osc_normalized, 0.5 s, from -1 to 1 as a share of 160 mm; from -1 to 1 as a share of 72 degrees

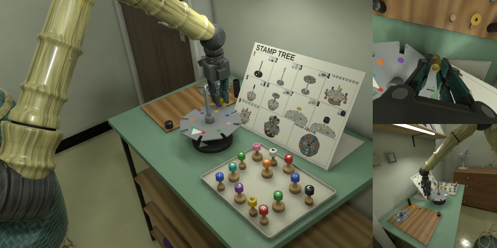R 803 -127 111, 0 0 -100, 94 -33 0, 20. Base. Camera -14 -983 779, 51 67 -54, 73 -67 -15

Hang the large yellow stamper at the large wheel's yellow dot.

[-0.145, -0.065, -0.015, 0.000, 0.000, 0.000, 1.00, 0.000, 0.000, 0.000]
